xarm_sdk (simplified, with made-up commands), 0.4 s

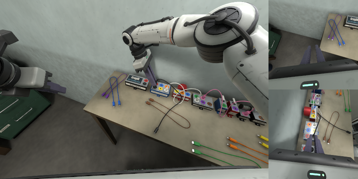R 522 -128 950, -21 -46 -86, -91 41 1, 11. L 411 290 1036, 47 1 -88, 0 -100 -1, 21. Base. Head -2 50. Camera 147 -3 1338, 65 -3 -76, -4 -100 0
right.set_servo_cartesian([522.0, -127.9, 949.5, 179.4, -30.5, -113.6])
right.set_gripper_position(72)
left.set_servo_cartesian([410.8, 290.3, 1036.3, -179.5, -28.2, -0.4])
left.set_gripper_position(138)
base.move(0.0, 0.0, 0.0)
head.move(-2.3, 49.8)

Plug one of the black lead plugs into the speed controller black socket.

right.set_servo_cartesian([522.2, -128.4, 935.0, 179.5, -30.8, -113.6])
right.set_gripper_position(0)
left.set_servo_cartesian([410.9, 290.3, 1036.3, -179.5, -28.2, -0.4])
